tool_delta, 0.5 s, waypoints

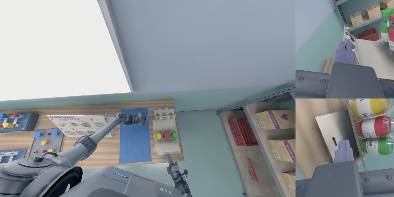R 162 907 -145, -27 57 77, 7 -79 61, 0. L 48 816 144, 100 0 8, 6 57 -82, 1. Base. Head 15 69. Camera 970, 0 93 36, 100 0 0

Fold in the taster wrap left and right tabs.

R500500500500500500500 L482489500500501468540 B500500500 E500500
